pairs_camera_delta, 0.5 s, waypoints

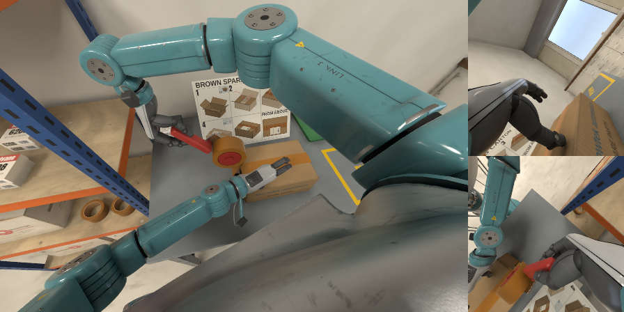R -131 -54 472, 80 26 54, -58 56 59, 17, tips 18 31 124, 23 63 125, 3 63 124. L 137 58 561, 58 -3 82, -63 62 47, 83, tips 15 1 124, 21 -97 125, 4 -98 125. Base. Head -29 55. Camera 645, 0 -58 -82

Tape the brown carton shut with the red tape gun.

R: position x=-6 y=+4 z=+3 rotation rx=+1.9 ry=+7.1 rz=-5.0 grip=-14 thumb thumb_x=-1 thumb_y=+32 thumb_z=-15 index index_x=-2 index_y=-19 index_z=-7 middle middle_x=+1 middle_y=-11 middle_z=-5 | L: position x=-1 y=+6 z=+6 rotation rx=-0.8 ry=+0.1 rz=-0.6 grip=+12 thumb thumb_x=+2 thumb_y=+15 thumb_z=-4 index index_x=+0 index_y=+0 index_z=+0 middle middle_x=-1 middle_y=+0 middle_z=+0 | base forward=+0 left=+0 turn_left=+0.0 | head pan=+0.1 tilt=+0.1
